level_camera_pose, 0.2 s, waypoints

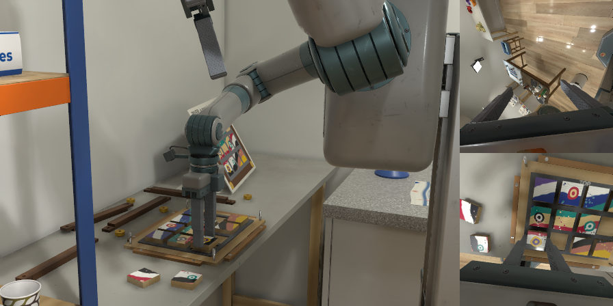R -57 501 1249, 0 100 0, 41 0 91, 49. L -31 20 775, 23 64 -74, 20 71 67, 128. Base. Camera 539, 0 23 97, 100 -1 0
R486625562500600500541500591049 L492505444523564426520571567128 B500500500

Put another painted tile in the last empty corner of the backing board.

R486627562500600500541501591039
